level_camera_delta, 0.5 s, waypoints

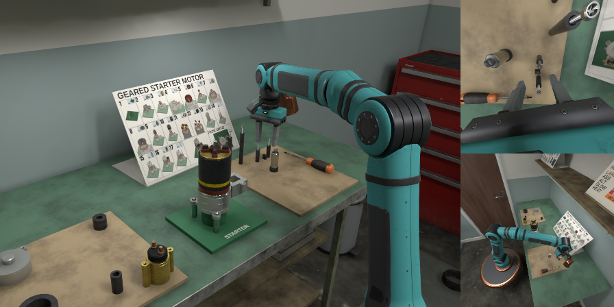R 144 573 1296, 0 100 0, -85 1 53, 50. Base. Camera 654, 2 44 90, 100 -4 0

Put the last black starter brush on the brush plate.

R499513499500501500500 B500500500
